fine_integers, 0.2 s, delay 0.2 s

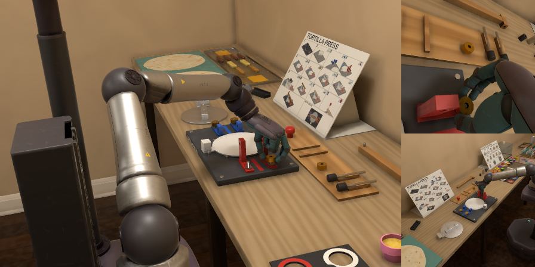R 467 402 52, -1 0 -100, 84 -54 -1, 28, tips 15 26 124, 24 68 125, 6 69 125, -10 42 56, -22 41 51. Base. Camera -12 -822 682, 20 90 -39, 97 -25 -7
46730,40167,5161,-27530,-14982,96,2785,1491,2552,12400,2375,6808,12500,578,6866,12471,-966,4190,5599,-2233,4078,5113,0,0,0

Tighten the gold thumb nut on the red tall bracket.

46591,40124,5001,-18598,-25260,122,2955,1472,2464,12394,2377,6843,12501,576,6895,12470,-966,4088,5999,-2183,4028,5413,-1,1,-1
